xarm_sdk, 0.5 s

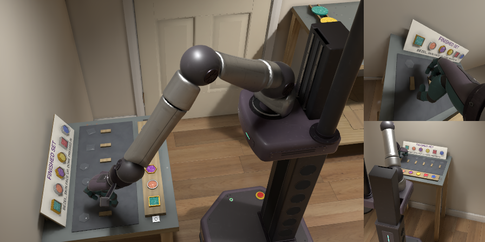R 638 158 881, 1 0 -100, 85 -52 0, 20, tips 17 23 107, 17 71 108, 7 43 74, -10 40 66, -21 39 59. Base. Camera 486 878 1917, -10 -71 -70, -99 15 -1
arm.set_servo_cartesian([638.5, 158.4, 881.2, 179.7, -0.1, 58.4])
arm.set_gripper_position(173)
arm.move_thumb(17.0, 22.7, 106.5)
arm.move_index(16.6, 71.4, 107.9)
arm.move_middle(6.5, 43.1, 74.4)
arm.move_ring(-9.7, 40.2, 66.1)
arm.move_little(-21.2, 39.4, 59.1)
base.move(0.0, 0.0, 0.0)

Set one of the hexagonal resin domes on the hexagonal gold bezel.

arm.set_servo_cartesian([696.8, 181.1, 875.0, 180.1, 0.0, 37.7])
arm.move_thumb(17.0, 22.8, 106.5)
arm.move_index(16.4, 71.4, 107.9)
arm.move_middle(6.6, 43.1, 74.5)
arm.move_ring(-9.8, 40.2, 65.3)
arm.move_little(-21.0, 39.3, 59.2)
base.move(-0.1, 0.1, 0.0)
